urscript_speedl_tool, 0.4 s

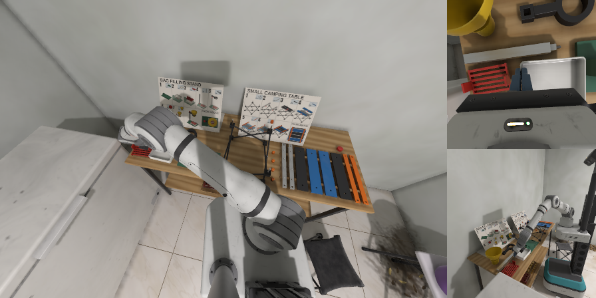R -401 719 510, 9 91 41, 97 1 -25, 2. Base. Camera 790, 0 83 55, 100 0 0

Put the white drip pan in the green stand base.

speedl(in_tool([0.071, 0.174, -0.084, 0.02, -0.01, -0.03]), a=5)
rq_move(255)
set_base([0.000, 0.000, 0.000])
